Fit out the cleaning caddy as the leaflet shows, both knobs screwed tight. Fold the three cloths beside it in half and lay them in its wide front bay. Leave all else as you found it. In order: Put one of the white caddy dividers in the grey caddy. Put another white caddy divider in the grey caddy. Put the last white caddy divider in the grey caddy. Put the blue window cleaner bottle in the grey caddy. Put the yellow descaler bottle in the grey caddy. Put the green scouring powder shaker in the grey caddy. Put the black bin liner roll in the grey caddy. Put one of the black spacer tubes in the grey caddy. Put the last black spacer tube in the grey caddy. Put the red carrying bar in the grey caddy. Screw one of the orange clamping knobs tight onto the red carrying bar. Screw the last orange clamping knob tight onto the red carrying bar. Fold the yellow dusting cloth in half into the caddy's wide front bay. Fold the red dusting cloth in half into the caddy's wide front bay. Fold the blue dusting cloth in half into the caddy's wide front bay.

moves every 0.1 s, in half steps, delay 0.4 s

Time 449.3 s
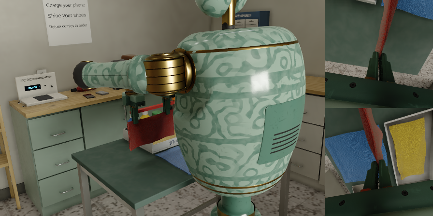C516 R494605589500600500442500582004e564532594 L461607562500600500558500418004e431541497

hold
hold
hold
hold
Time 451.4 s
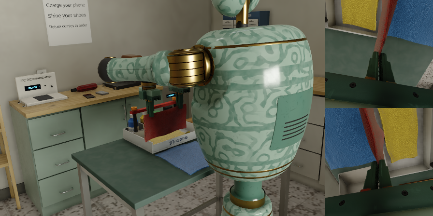C516 R512605612500600500442500582004e582532617 L478607586500600500558500418004e448541520

hold
hold
hold
hold
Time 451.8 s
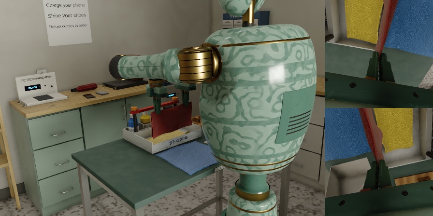C516 R518605621500600500443500582004e588532625 L484607595500600500557500418004e454541529

hold
hold
hold
hold
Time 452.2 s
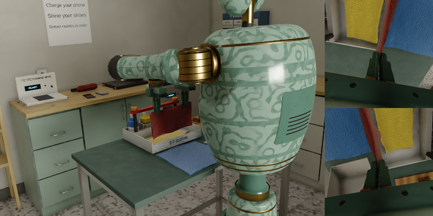C516 R518605621500600500443500582004e588532625 L484607594500600500557500418004e454541529

hold
hold
hold
hold
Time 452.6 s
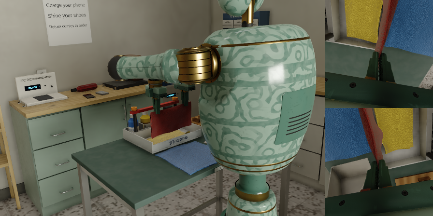C516 R518605620500600500442500582004e588532625 L484607594500600500557500418004e454541529

hold
hold
hold
hold
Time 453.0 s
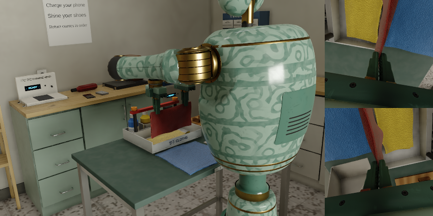C516 R518605620500600500442500582004e588532625 L484607594500600500557500418004e454541529

hold
hold
hold
hold
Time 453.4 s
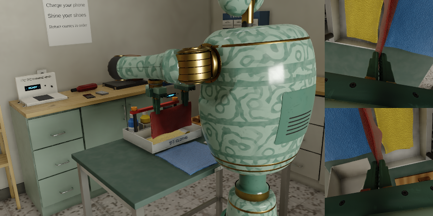C516 R518605620500600500442500582004e588532625 L484607594500600500557500418004e454541529

hold
R494500509502500502500 L494500511502500502500
R488500523505500503500 L488500523505500503500
R486502531507500505500 L486500531507500507500
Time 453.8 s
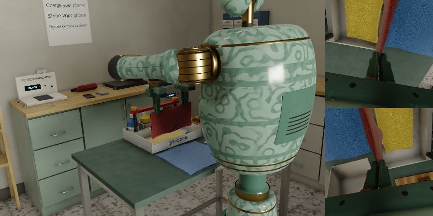C516 R518605620500600500442500582004e588532625 L484607594500600500557500418004e454541529

R484502536507500507500 L484500534509498506500
R482502536510500508500 L482500534509498506500
R482500534510498508500 L482500534509500506500
R482502536509498506500 L482500536509500506500
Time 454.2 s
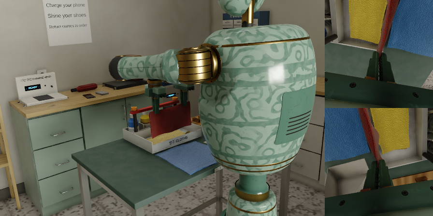C516 R516605624499600502443498582004e587533625 L482607597499600502557502418004e454541530

R482504536509500506500 L482502536510500508500
R482508534510500508500 L482504534510500508500
R482510532510500508500 L482508532512500508500
R481514530512500510500 L481512530512500510500
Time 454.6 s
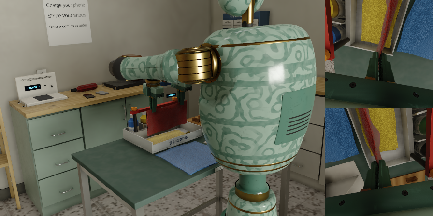C516 R512606631494599508442490581004e586534625 L478607605494600508557510419004e457542532

R481518528514500510500 L481518528514500510500
R482520526514500510500 L482522526514500510500
R482524526514500512500 L482524526514500512500
R482526524514500512500 L482524524514500512500
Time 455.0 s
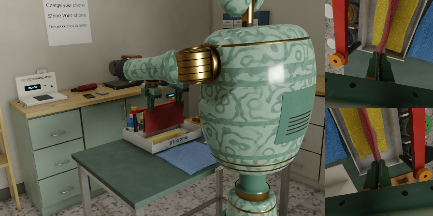C516 R509608639489598514443482580004e585537624 L474609612489598515557518420004e459544535

R484526521514500512500 L484526521514500510500
R485522519514500510500 L485522519514500510500
R489518516512500508500 L488520514514500510500
R492514512509500506500 L492514512509500506500
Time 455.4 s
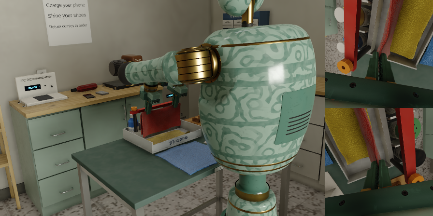C516 R505613644483596524445471578004e584541624 L471614618482596524555530422004e461548536

R495510507507500505500 L493508507507500505500
L497504505
R500500500
R500498500500500502500
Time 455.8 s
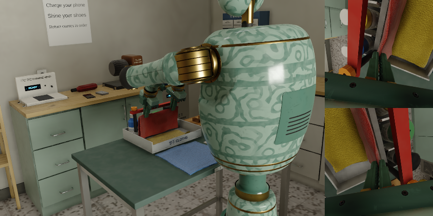C516 R502618649477592532447461575004e583544623 L468619622477592532553540425004e462552536

hold
hold
hold
hold
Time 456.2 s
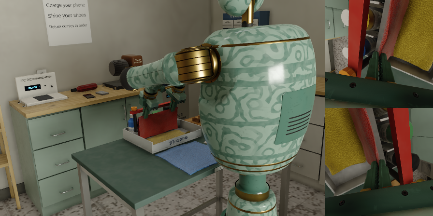C516 R501619649476591534447459574004e583546623 L467620623475591534553542426004e463553536

L500498498
hold
hold
hold
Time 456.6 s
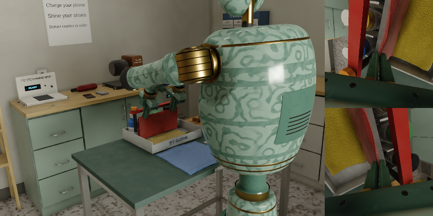C516 R501619649476591534447458574004e583546623 L467620623475591534553542426004e463553536

hold
R500500498502500502500
R498502500 L498500500502500502500
R496506503504500501500 L496504503504500501500
R495508505504500501500 L494508503504500501500
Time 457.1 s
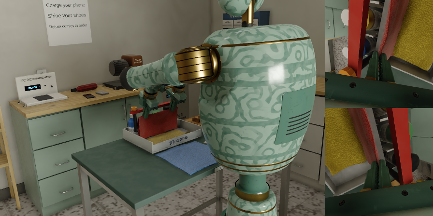C516 R501619649476591534447458574004e583546623 L467620623475591534553542426004e462553536

R496508503 L496510501
R500510498 L500510498500500500500
R503510495500500500500 L504508497
R505508493498500498500 L505506495498500498500
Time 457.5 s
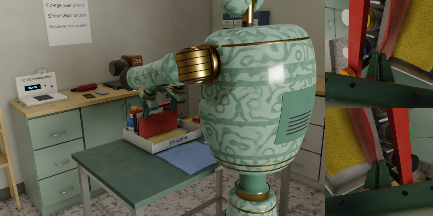C516 R500620650475590535448457573004e583546622 L467620623475590535552543427004e462553536

R507506493e498494500 L506506491
R506504491498500498500e502494502 L508506488498500498500
R506504491498500498500 L508506488498500498500
R508506490495500497500 L506506491495500497500
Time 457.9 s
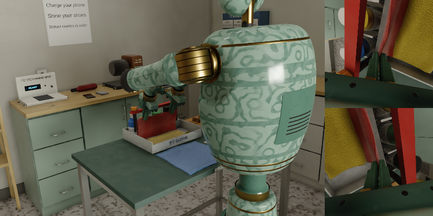C516 R500622650475590535448457573004e582548622 L466622623475590535552543427004e463554536

R508506490495500497500 L506506491
R508504490 L508506490495500497500
R506504489497500496500 L506504491
R506506491495500497500 L506504491495500497500
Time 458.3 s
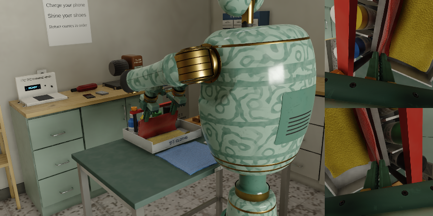C516 R502623648476591533447459574004e582547622 L468624621477591533553541426004e462555535

R506506491495500497500 L506506489495500497500
R508506490495500497500 L508506490495500495500
R508506490493500495500 L508506490493498495500
R506508491493500495500 L506508491493498495500
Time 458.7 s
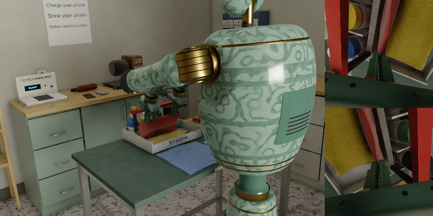C516 R503624646479593531446463575004e582548622 L469625619478593531554537424004e462555535

R506508491493500495500 L506508491493500495500
R508508490493500495500 L508508490493500495500
R508508490493500495500 L506506491493500495500
R506508491493500493500 L506508491493500495500
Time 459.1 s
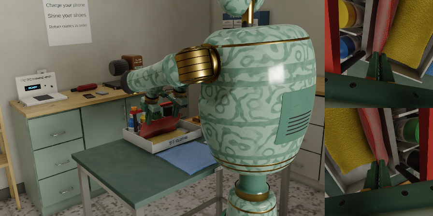C516 R505626644481595527445467577004e582548622 L471627617481595526555532423004e463556535

R506508491493500493500 L506508491493500495500
R506506491495500495500 L508508490495500495500
R506506491495500497500 L508506490495500495500
R506508491495500497500 L506508491495500497500
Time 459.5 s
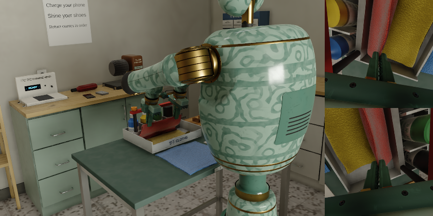C516 R506628642484596522444473578004e582549622 L472629616484596522556527422004e463557536

R506508491493500495500 L507508493495500497500
R506508491 L506508491495500497500
R506506491495500497500 L506506491495500495500
R508508490495500497500 L506508491493500495500
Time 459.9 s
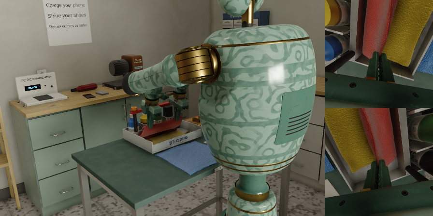C516 R507630640487597518443478579004e581550621 L473630614488598518557522421004e464558536

R506508491495500495500 L507508493
R506508491495500495500 L507508493495500497500
R506506491493500497500 L506508491495500497500
R506506491495500497500 L506508491495500497500
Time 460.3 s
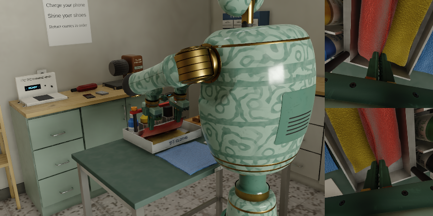C516 R508632639490598515443482580004e581551621 L474632612490598515558517420004e464559536

R507508493495500497500 L506508491495500497500
R507508493495500497500 L506508491495500495500
R506508491495500497500 L506508491495500495500e503496504
R506508491495500497500 L506506491495500497500e503496504
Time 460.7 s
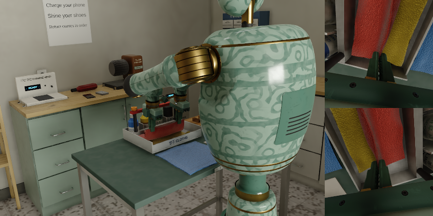C516 R509634637492599511443486581004e581553620 L476634611492599511558514420004e465559536

R506508491495500497500 L507504493496500499500
R506506491495500497500 L506508491496500499500
R506506491497500496500 L506508491495500497500
R506506491497500496500 L506508491
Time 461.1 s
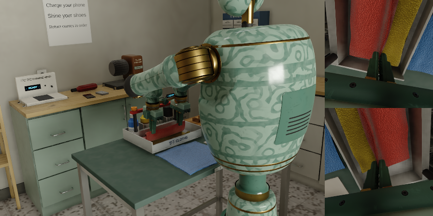C516 R511635635494600508442490581004e580554620 L477636609495600508558509419004e466560536

R506506491 L507506493498500498500
R507506493498500498500 L506506491498500498500
R507506493498500498500 L506506491
R506508491495500497500 L506506491498500498500
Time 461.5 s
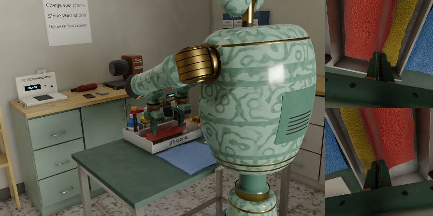C516 R512637634496600506442493581004e580555619 L478638607496600505558506419004e466560537

R506508491 L506506491497500496500
R506506491 L506508491497500496500
R508506490498500498500 L506508491498500498500
R506506491 L507506493498500498500
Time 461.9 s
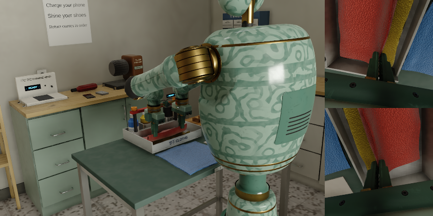C516 R513639632497600504442495581004e580555619 L479639606497600504558505419004e466561536

R507506493498500498500 L507506493496500499500
R507506493497500496500 L506506491
R507506493 L506506491498500498500
R504504491498500498500 L505504493
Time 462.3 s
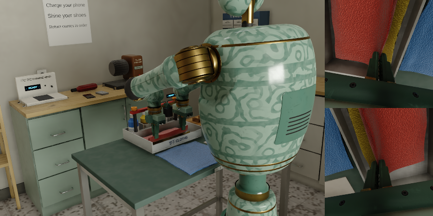C516 R514640630499600502442497581004e581556619 L480641604499600503558503419004e466562535

R503502495
hold
hold
hold
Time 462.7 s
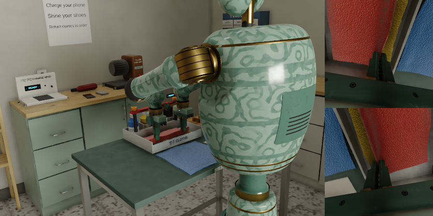C516 R515642629500600501442499582004e581557619 L482643602500600501558501419004e466563535

R502498498500500500518 L500500498500500500518
hold
hold
R500500500
hold
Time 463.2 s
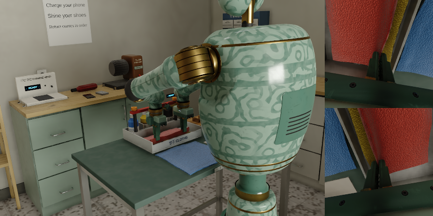C516 R516642628500600501442499582004e581558619 L482643602500600501558501419004e466563535

hold
hold
hold
R505488495 L505488495
R508476488e508478513 L508478490
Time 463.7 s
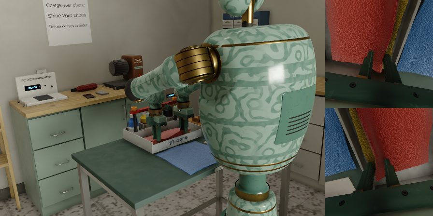C516 R516642628500600501442499582022e581558619 L482643602500600501558501419022e466563535

R508468486e510472512 L506470487
R503466485498500500524e508476511 L503466485498502498524
R497458484e506472509 L497458484
R495452483498502498500 L489452486500504500500
R488448482500504498500 L485448486500504500500
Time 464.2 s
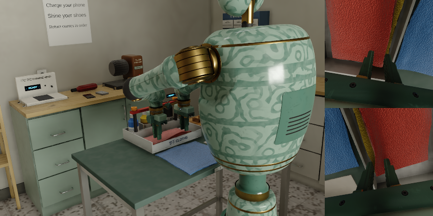C516 R517639627500600501442499582022e582555620 L483640601500600501558501419022e465562534

R486446480500504500500 L483446487500504500500
R486450478500504500500 L481450487
R488452480500506500500 L481452487500504500500
R489458474500508500500 L482458489498510498500
